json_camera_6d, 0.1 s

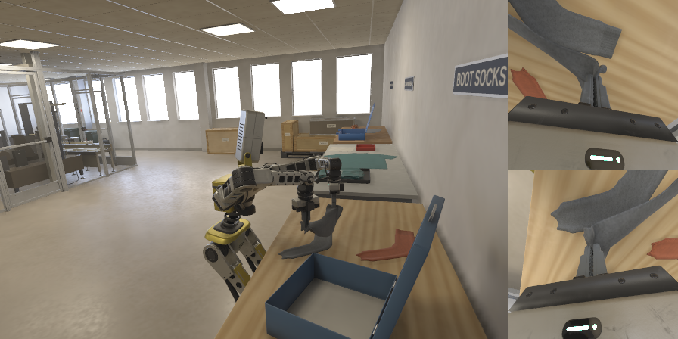R 226 237 1319, 6 97 24, 93 -15 35, 4. L 401 177 1522, 7 97 24, 21 -25 95, 3. Base. Camera 1513, -6 -97 -24
{"right": {"position": [0.226, 0.237, 1.319], "rotation": [-0.370, -0.203, 0.907, 0.927, -0.145, 0.345], "gripper": 0.004}, "left": {"position": [0.401, 0.177, 1.522], "rotation": [-0.976, 0.012, 0.217, 0.207, -0.248, 0.946], "gripper": 0.003}, "base": [0.000, 0.000, 0.000]}

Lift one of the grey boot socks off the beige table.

{"right": {"position": [0.227, 0.237, 1.320], "rotation": [-0.369, -0.202, 0.907, 0.928, -0.143, 0.345], "gripper": 0.005}, "left": {"position": [0.401, 0.176, 1.523], "rotation": [-0.976, 0.012, 0.218, 0.208, -0.247, 0.946], "gripper": 0.000}, "base": [0.000, 0.000, -0.022]}
